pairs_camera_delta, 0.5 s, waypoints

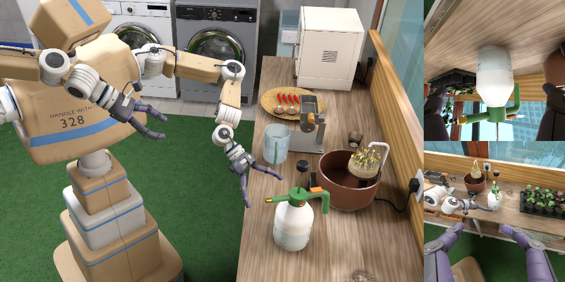R -137 -28 1071, 77 50 40, 2 60 -80, 64, tips 0 -61 146, 0 20 147. L 177 169 1327, 60 79 -10, 69 -45 57, 126, tips 0 87 138, 0 -87 139. Camera 1081, -1 -80 -61

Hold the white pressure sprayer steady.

R: position x=+0 y=+0 z=+1 grip=-22 thumb thumb_x=+0 thumb_y=+14 thumb_z=+0 index index_x=+0 index_y=-13 index_z=-3 | L: position x=+0 y=+0 z=+0 thumb thumb_x=+0 thumb_y=+2 thumb_z=-1 index index_x=+0 index_y=+0 index_z=+0
